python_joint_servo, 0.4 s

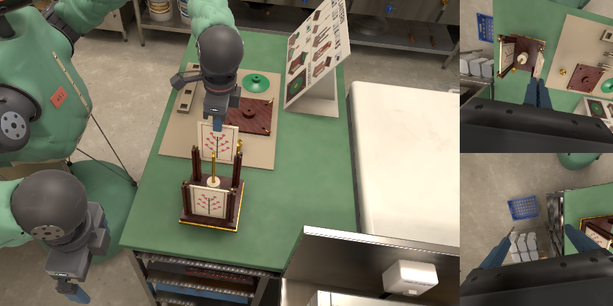R joints 23 119 -5 110 122 -99 15, 492 -627 277, 0 0 -100, 0 100 0, 110. L joints 126 -1 -98 76 127 -91 70, 678 -284 276, 0 0 -100, 8 100 0, 3. Torso joints 473. Base. Camera 718 -836 896, -1 61 -80, 100 7 4
right.servo_j([0.406, 2.074, -0.086, 1.917, 2.129, -1.723, 0.264])
right.gripper.move(0.110)
left.servo_j([2.199, -0.015, -1.711, 1.328, 2.212, -1.588, 1.223])
left.gripper.move(0.003)
torso.move(0.473)
base.move(0.000, 0.000, 0.000)

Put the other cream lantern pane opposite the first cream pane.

right.servo_j([0.408, 2.074, -0.087, 1.918, 2.128, -1.723, 0.264])
left.servo_j([2.141, -0.002, -1.743, 1.413, 2.160, -1.506, 1.264])
left.gripper.move(0.000)
